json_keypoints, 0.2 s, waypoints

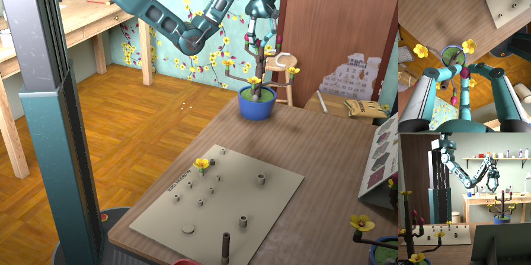R 550 128 327, 0 -1 -100, -98 20 0, 16, tips 0 -16 152, 15 8 152, -14 8 152. Base. Camera 248 -1156 824, 7 83 -55, 100 -8 0
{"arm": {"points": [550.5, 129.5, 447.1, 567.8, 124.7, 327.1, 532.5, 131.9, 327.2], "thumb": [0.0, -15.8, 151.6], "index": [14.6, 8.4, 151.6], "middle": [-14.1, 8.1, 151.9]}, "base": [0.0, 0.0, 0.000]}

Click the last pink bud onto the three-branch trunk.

{"arm": {"points": [561.2, 149.9, 450.0, 571.5, 148.2, 330.0, 550.4, 151.2, 330.1], "thumb": [0.0, -3.8, 145.6], "index": [-0.4, -0.6, 143.5], "middle": [1.9, -1.9, 142.9]}}
